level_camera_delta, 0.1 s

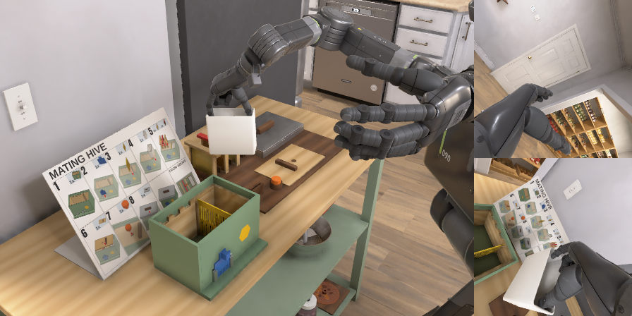R -24 557 1104, 7 97 22, -98 3 17, 59, tips 11 -7 124, 22 91 126, 6 43 74, -10 40 66, -21 39 60. L 129 221 495, -97 -16 20, 23 -16 96, 96, tips 15 12 123, 21 -106 124, 4 -106 125, -13 -107 122, -28 -104 102. Camera 889, 0 53 85, 100 0 0

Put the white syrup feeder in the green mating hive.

R497501461502520500520t499486495i501512498m500500500r500500500l500500500 L500500500
